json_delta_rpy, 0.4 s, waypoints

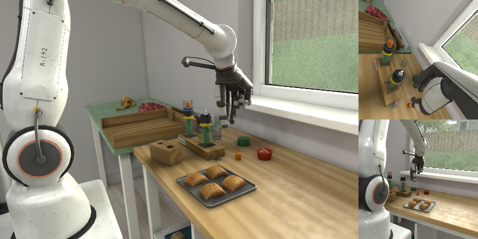R 621 143 965, -2 1 -100, 80 60 -1, 27, tips 21 43 176, 33 91 178, 9 90 178, -14 57 94, -30 55 85. Base. Camera 127 -556 1192, 39 88 -25, 90 -42 -7

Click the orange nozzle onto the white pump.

{"arm": {"position": {"x": 15.6, "y": -32.9, "z": -74.4}, "rotation": {"roll": -0.4, "pitch": -1.1, "yaw": -16.5}, "grip": 0.19, "thumb": {"thumb_x": 0.1, "thumb_y": 1.0, "thumb_z": 0.2}, "index": {"index_x": 0.0, "index_y": -0.2, "index_z": 0.9}, "middle": {"middle_x": 0.0, "middle_y": -0.5, "middle_z": 0.3}, "ring": {"ring_x": 0.0, "ring_y": -0.4, "ring_z": 0.3}, "little": {"little_x": 1.0, "little_y": -0.2, "little_z": 0.2}}, "base": {"forward": -0.2, "left": -0.2, "turn_left": 0.0}}
